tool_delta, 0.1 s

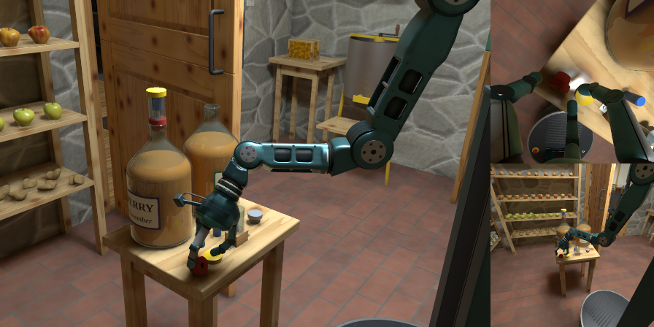R -74 601 911, -26 95 14, 45 0 89, 51, tips 0 -62 153, 18 10 153, -17 10 153. Base. Camera 656, 1 39 92, 100 -3 0

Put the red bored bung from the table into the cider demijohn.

R494500518500500500501t500500500i500500500m500500500 B500500500
